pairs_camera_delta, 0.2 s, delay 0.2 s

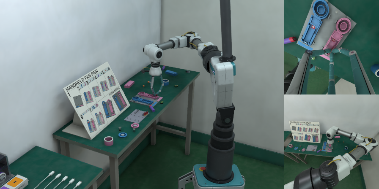R 87 -3 2425, 0 90 44, 44 -40 81, 0, tips 0 -7 199, 5 3 199, -5 3 199. Base. Camera 1097, 0 -90 -44

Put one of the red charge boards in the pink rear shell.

position x=+0 y=+0 z=+0 thumb thumb_x=+0 thumb_y=-1 thumb_z=+0 index index_x=+1 index_y=+0 index_z=+0 middle middle_x=-1 middle_y=+0 middle_z=+0 | base forward=+0 left=+0 turn_left=+0.0
